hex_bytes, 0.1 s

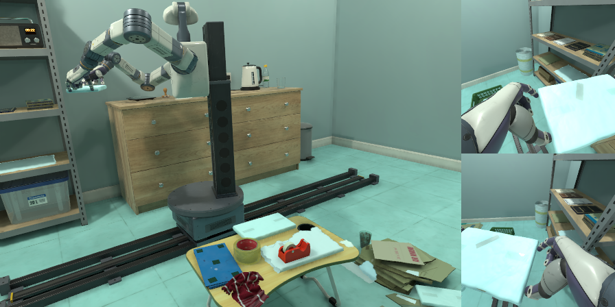R -759 58 1732, 12 83 -55, -99 3 -16, 53, tips 12 1 124, 21 95 125, 6 44 75, -10 40 66, -22 40 59. L -702 57 1464, -13 82 55, 96 -4 28, 49, tips 12 -1 125, 20 -96 124, 5 -35 75, -9 -33 67, -20 -34 60. Base. Camera 978, -1 27 96, 100 5 0

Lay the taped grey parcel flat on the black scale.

8008008008008008009A08008008008008008008008008008008008008008008008008008008008008007B480080080080080080080080080080080080080080080080080072B
